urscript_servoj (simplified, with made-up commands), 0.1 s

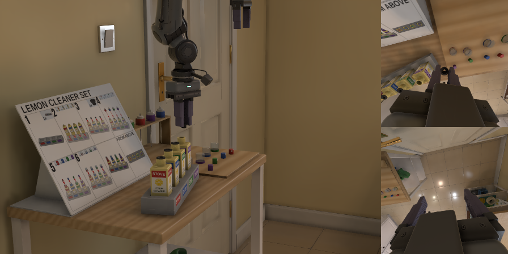R joints -38 111 22 127 -66 3 138, 349 -394 410, 0 0 -100, 0 -100 0, 94. L joints 54 62 -106 113 -49 -32 107, 271 306 158, 0 0 -100, -40 -92 0, 21. Torso joints 759. Base. Camera -477 1834 505, 42 -88 -21, -90 -43 -1
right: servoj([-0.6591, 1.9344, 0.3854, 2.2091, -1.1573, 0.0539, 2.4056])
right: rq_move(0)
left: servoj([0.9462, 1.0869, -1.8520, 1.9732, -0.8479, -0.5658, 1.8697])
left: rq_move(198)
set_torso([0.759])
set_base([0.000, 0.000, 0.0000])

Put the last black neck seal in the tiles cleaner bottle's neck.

right: servoj([-0.6605, 1.9364, 0.3860, 2.2094, -1.1571, 0.0532, 2.4073])
left: servoj([0.9410, 1.2388, -1.8528, 2.0243, -0.8026, -0.5314, 1.7559])
left: rq_move(225)
set_base([0.000, 0.000, 0.0001])
